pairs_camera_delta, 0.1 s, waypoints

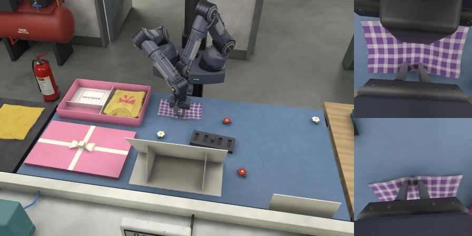R 18 -21 1767, 2 63 78, -99 -12 12, 27. L 30 -84 1834, -2 81 58, -99 -12 12, 27. Base. Camera 1213, 0 -73 -69

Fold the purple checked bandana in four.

R: position x=+0 y=+1 z=+3 rotation rx=+0.4 ry=+0.0 rz=+0.0 grip=-4 | L: position x=+0 y=+2 z=+1 rotation rx=+0.2 ry=-0.2 rz=-0.2 grip=-5 | base forward=+0 left=+0 turn_left=+0.0
